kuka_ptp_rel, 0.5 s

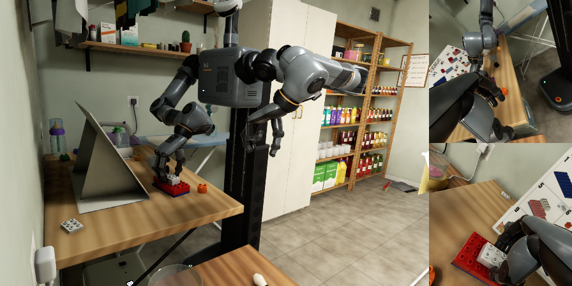R joints 46 3 -78 90 7 -90 88, 456 177 50, 0 -1 -100, 100 4 0, 32, tips 16 20 123, 25 68 125, 6 69 125, -14 42 57. L joints -43 72 42 119 118 -86 -76, 321 438 182, 1 0 -100, -16 99 0, 48, tips 16 -15 124, 26 -79 125, 6 -79 125, -13 -41 67. Torso joints 780. Base. Camera 854 853 347, -64 -74 -23, -76 65 5

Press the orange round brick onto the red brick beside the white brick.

R: PTP_REL {A1 -1.44, A2 6.63, A3 2.92, A4 10.78, A5 0.14, A6 -6.64, A7 0.38}
R: GRIP(43.0)
R: SET_thumb({thumb_x 0.9, thumb_y -1.7, thumb_z 0.0})
R: SET_index({index_x 0.6, index_y 5.4, index_z 0.0})
R: SET_middle({middle_x 0.0, middle_y 4.9, middle_z 0.0})
R: SET_ring({ring_x -0.1, ring_y -1.3, ring_z 8.3})
L: PTP_REL {A1 29.36, A2 8.60, A3 -40.32, A4 2.69, A5 -4.25, A6 6.13, A7 -9.11}
